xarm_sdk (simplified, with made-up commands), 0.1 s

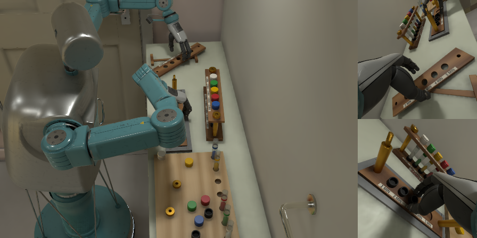R 447 66 34, 1 -2 -100, 100 -1 1, 32, tips 15 23 124, 21 70 126, 4 70 125. L 483 424 48, 0 0 -100, -61 80 0, 68, tips 15 -5 124, 21 -88 126, 5 -88 125. Base. Camera 367 -965 1066, 6 70 -72, 100 -8 0
right.set_servo_cartesian([447.3, 66.5, 33.6, 179.6, 0.9, 89.7])
right.set_gripper_position(282)
right.move_thumb(14.7, 23.2, 124.2)
right.move_index(21.3, 70.1, 125.6)
right.move_middle(4.4, 70.1, 125.3)
left.set_servo_cartesian([483.2, 423.6, 47.9, 179.8, -0.2, -142.7])
left.set_gripper_position(599)
left.move_thumb(15.0, -5.3, 124.5)
left.move_index(21.0, -88.0, 125.6)
left.move_middle(4.5, -88.0, 125.3)
base.move(0.0, 0.0, 0.0)

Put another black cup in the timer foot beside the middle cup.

right.set_servo_cartesian([447.0, 63.5, 63.6, 179.6, 0.9, 89.2])
right.set_gripper_position(299)
right.move_thumb(14.9, 22.7, 124.2)
right.move_index(21.3, 72.1, 125.6)
right.move_middle(4.4, 72.0, 125.3)
left.set_servo_cartesian([483.2, 423.3, 48.0, 179.8, -0.2, -142.7])
left.set_gripper_position(597)
left.move_thumb(15.1, -6.0, 124.4)
left.move_index(20.9, -87.6, 125.5)
left.move_middle(4.6, -87.5, 125.3)
base.move(0.0, 0.1, 0.0)
